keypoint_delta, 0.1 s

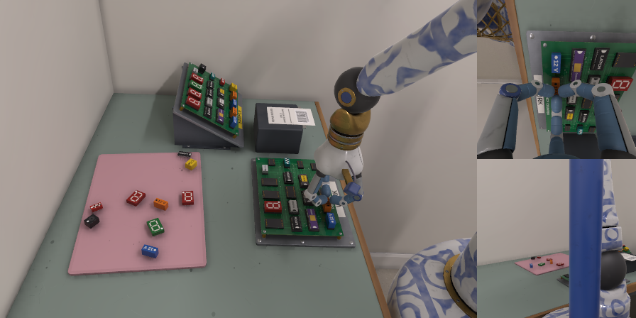R 211 548 557, 0 100 0, -88 0 47, 7, tips 0 -12 133, 10 6 132, -10 6 133. Base. Camera 594, 4 63 78, 100 -6 0

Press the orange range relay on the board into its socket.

R500501500496499502504499498t500502498i497498498m503498497 B500500500
